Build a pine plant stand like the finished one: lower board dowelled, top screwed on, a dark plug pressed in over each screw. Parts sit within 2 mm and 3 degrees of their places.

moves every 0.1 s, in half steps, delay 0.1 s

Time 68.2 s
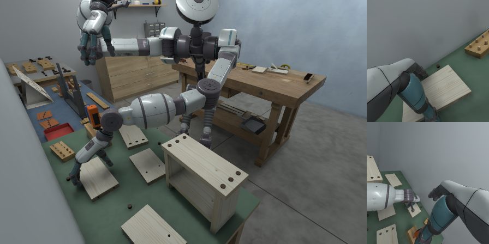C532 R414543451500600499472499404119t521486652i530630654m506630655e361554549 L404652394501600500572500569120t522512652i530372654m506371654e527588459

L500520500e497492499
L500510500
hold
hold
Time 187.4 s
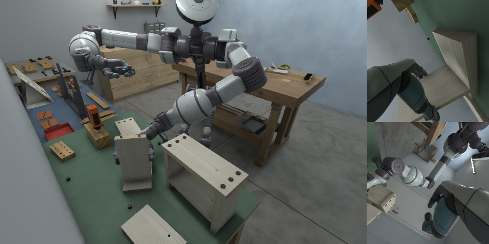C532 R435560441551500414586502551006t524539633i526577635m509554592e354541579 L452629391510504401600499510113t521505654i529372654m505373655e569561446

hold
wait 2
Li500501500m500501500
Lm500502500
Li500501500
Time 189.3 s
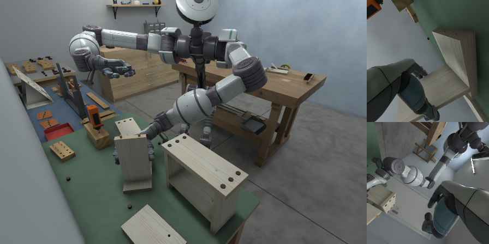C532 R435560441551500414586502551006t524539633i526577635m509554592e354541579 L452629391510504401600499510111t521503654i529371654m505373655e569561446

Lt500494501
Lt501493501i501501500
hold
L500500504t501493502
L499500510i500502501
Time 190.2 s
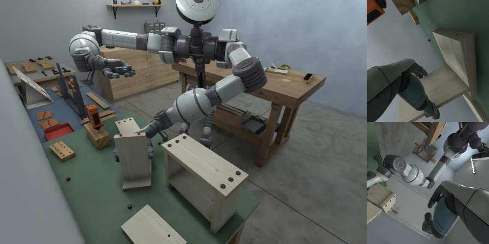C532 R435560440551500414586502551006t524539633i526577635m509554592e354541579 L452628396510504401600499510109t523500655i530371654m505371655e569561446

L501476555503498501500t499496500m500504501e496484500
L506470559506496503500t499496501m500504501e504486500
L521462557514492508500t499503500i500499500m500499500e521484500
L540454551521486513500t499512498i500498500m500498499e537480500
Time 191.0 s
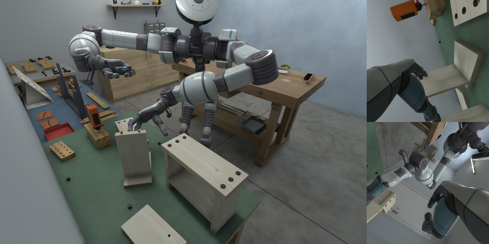C532 R435560441551500414586502551006t524539633i526577635m509554592e354541579 L467613416521531407596510525118t521511653i529374655m505372655e585552447

L586448513532480521500e594478516
L588448510532480521500e597476521
L588448510531480519500e599478524
R500500500 L589450507531480519500e597478530
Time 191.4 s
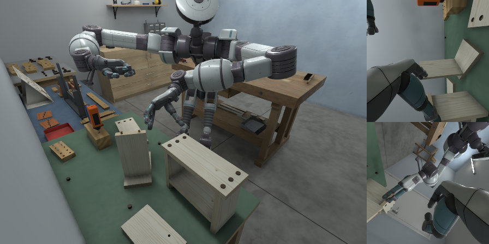C532 R435559441551500414586502551006t524539633i526577635m509554592e354540579 L485603419526554420590515540120t521513652i529374655m505372655e604548451

L589452507531480519500e598478534
L590450504531480519500e603478540
L591454506534482520500e600486547
L591450502532480521500e600482551
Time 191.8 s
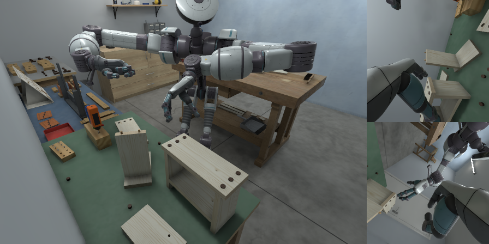C532 R435559441551500414586502551006t524539633i526577635m509554592e354541579 L506593421526576441581516557119t521512652i529374655m505372655e625544459

L590452504531480519500
L592454503531480519500
L590456504531482519500
L591452502532482521500e583496566
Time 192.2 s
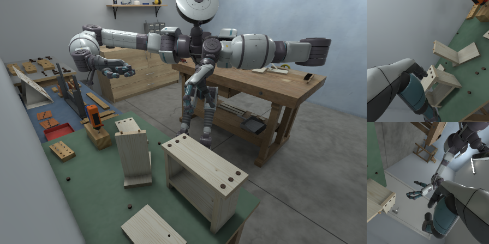C532 R435560441551500414586502551006t524539633i526577635m509554592e354540579 L522586423522589459571514569120t521513652i529374655m505372655e644543471

L592452503531482519500e577494567
L592454503531480519500e572496567
L588458505531482519500
L584456506530482517500
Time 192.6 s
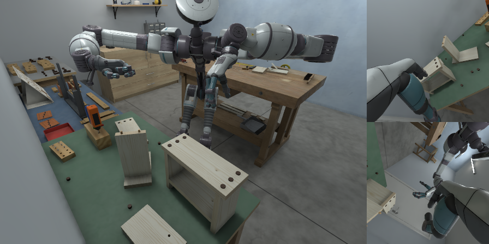C532 R435560441551500414586502551006t524539633i526577635m509554592e354541579 L540577425512598482560507579120t521513652i529374655m505372655e660542485

L575462506527484515500
L563470506523486512500
L546476504517490509500
L531482503513494506500
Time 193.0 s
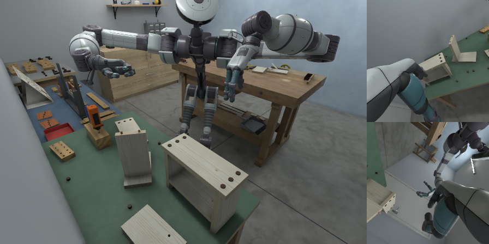C532 R435559441551500414586502551006t524539633i526577635m509554592e354541579 L553570427504600499552499585120t521513652i529374655m505372655e668544494

L519490501
L507498501503498501500
hold
hold
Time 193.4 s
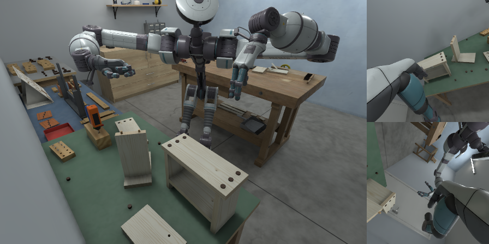C532 R435560441551500414586502551006t524539633i526577635m509554592e354541579 L555569428502600502551497586120t521513652i529374655m505372655e669545495

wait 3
L501500497
hold
L499502498
hold
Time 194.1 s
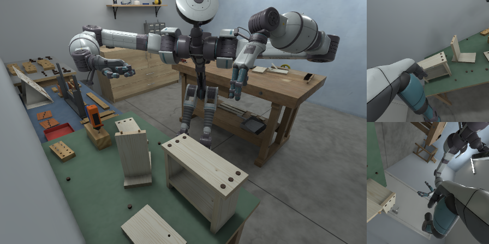C532 R435560441551500414586502551006t524539633i526577635m509554592e354541579 L555569427502600502551497586120t521513652i529374655m505372655e669545495

hold
Li500497499
Li499497499m500515499
Li496497499m501543488
Lt500501500i493498499m502564461
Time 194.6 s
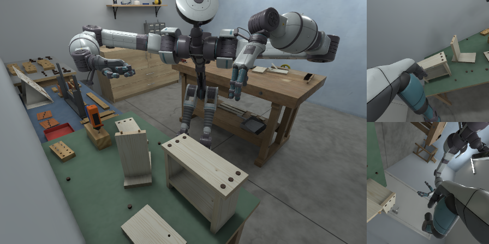C532 R435559441551500414586502551006t524539633i526577635m509554592e354541579 L555569427502600502551497586115t521513652i529372654m505383654e669545495

Li494498499m503553445
Lm502526456
hold
Lm500501493
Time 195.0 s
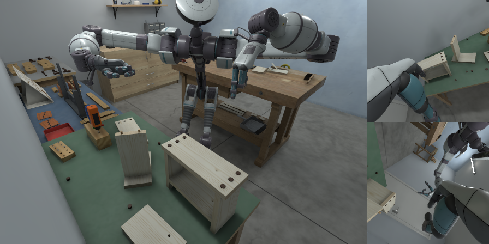C532 R435559441551500414586502551006t524539633i526577635m509554592e354541579 L555569427502600502551497586085t521514652i522372653m508445597e669545495

Lm500500497
hold
Rt500500501i500501502m500500501
Rt501494507i499509511m499502507
Rt500476518i496528519m498512535
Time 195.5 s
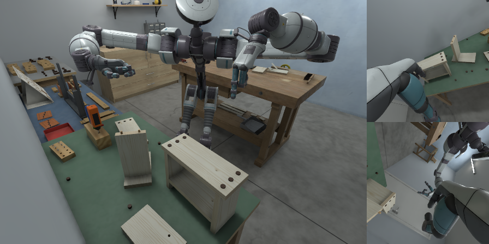C532 R435560441551500414586502551007t524539634i526578637m509554593e354541579 L555569427502600502551497586085t521514652i522372653m508446593e669545495

Rt499461519i501538516m497544556
Rt500461510i502537505m498570548
Rt498473501i505520500m499552524
Rt498487498i504511498m500529502
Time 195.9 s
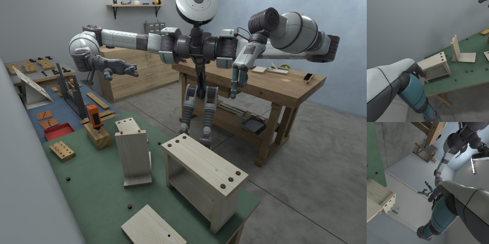C532 R435560440551500414586502551100t524496654i526623655m505610654e354541579 L555569427502600502551497586085t521514652i522372653m508446593e669545495

Rt498493498m500513499
Rt499497499
hold
hold
